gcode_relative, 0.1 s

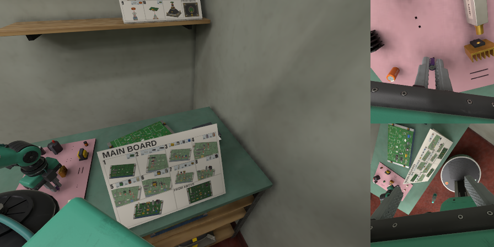R 460 76 1499, 8 18 -98, -4 -98 -19, 110. L 189 662 821, -1 0 -100, 98 22 -1, 11. Base. Camera 129 42 1442, 68 35 -65, 45 -89 0

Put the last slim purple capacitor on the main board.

T1 G91 G1 X-0.3 Y-0.3 Z0.1
T2 G91 G1 X6.0 Y-2.9 Z10.8 A0.0 B0.0 C0.0 S0.4
